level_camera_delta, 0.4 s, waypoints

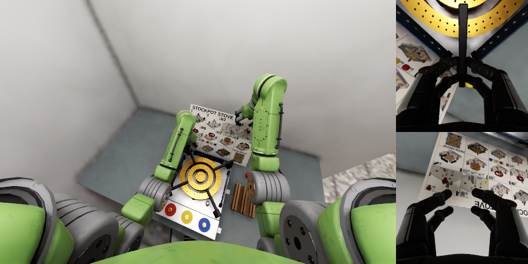R 230 518 425, 2 96 27, -100 0 8, 34, tips 18 -25 146, 18 25 146, -18 25 146, -18 -25 146. L -56 710 376, -1 100 -2, -92 -1 -40, 5, tips 19 11 146, 18 -10 146, -18 -10 146, -18 11 146. Base. Head 0 55. Camera 835, 0 82 57, 100 0 0

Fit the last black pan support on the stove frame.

R500500500500500500501t500500500i500501500m500501500r500500500 L500508499500500500495t500469480i500543468m500541469r500458469 B500500500
